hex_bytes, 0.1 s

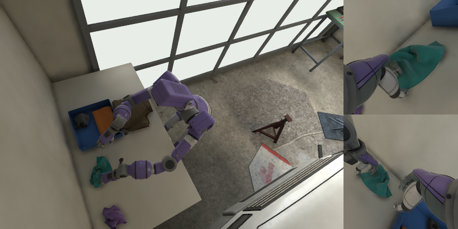R -253 1315 434, -11 99 -9, -73 -14 -67, 42, tips 14 18 124, 21 75 125, 4 75 125, -13 76 122. L -224 1451 238, 0 100 0, 96 0 26, 48, tips 15 -15 124, 21 -78 126, 4 -79 125, -13 -79 122. Base. Camera 1469, 13 87 47, 99 -15 0

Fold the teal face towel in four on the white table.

80080080080080080090980080080080080080080080080080080080080080080D8008008007DD800800800800800800800800800800800800800800800
